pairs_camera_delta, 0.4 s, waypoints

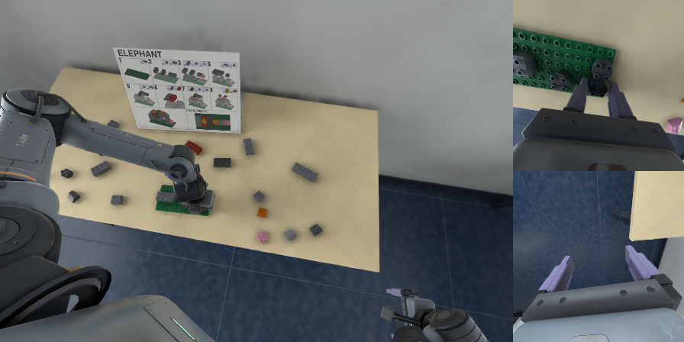R 366 373 632, 0 36 93, 7 -93 36, 94. L -184 121 847, -1 37 93, 99 11 -4, 38. Base. Camera 861, 0 -36 -93

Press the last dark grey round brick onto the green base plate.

R: position x=+0 y=+0 z=+0 | L: position x=-12 y=-13 z=-23 rotation rx=+0.0 ry=+0.4 rz=+0.9 | base forward=+0 left=+0 turn_left=+0.0
